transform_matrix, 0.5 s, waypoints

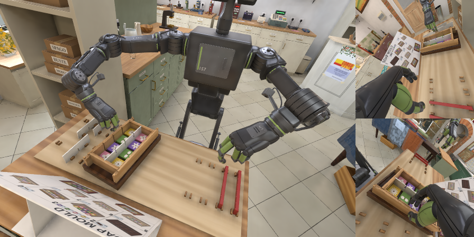R 489 -340 129, -3 1 -100, 13 99 1, 18, tips 15 31 124, 24 63 126, 6 64 125, -10 40 66, -21 39 60. L 556 155 251, 0 0 -100, -47 88 0, 60, tips 15 -9 125, 24 -84 125, 6 -84 126, -10 -40 66, -21 -39 59. Base. Camera 926 52 647, -75 -18 -64, -31 95 10
right matrix: -0.992 0.127 -0.026 0.489 0.126 0.992 0.010 -0.340 0.027 0.006 -1.000 0.129; gripper: 0.018; thumb: 0.015 0.031 0.124; index: 0.024 0.063 0.126; middle: 0.006 0.064 0.125; ring: -0.010 0.040 0.066; little: -0.021 0.039 0.060
left matrix: -0.884 -0.467 0.002 0.556 -0.467 0.884 0.002 0.155 -0.002 0.001 -1.000 0.251; gripper: 0.060; thumb: 0.015 -0.009 0.125; index: 0.024 -0.084 0.125; middle: 0.006 -0.084 0.126; ring: -0.010 -0.040 0.066; little: -0.021 -0.039 0.059
base: 0.000 0.000 0.000

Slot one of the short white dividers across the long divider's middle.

right matrix: -1.000 0.027 0.001 0.433 0.027 1.000 0.004 -0.450 -0.001 0.004 -1.000 0.087; thumb: 0.015 0.030 0.124; index: 0.024 0.064 0.126; ring: -0.010 0.041 0.066; little: -0.021 0.039 0.059
left matrix: -0.884 -0.467 0.001 0.556 -0.467 0.884 0.003 0.154 -0.003 0.002 -1.000 0.251; gripper: 0.061; thumb: 0.015 -0.008 0.125; index: 0.023 -0.084 0.125; middle: 0.006 -0.085 0.125
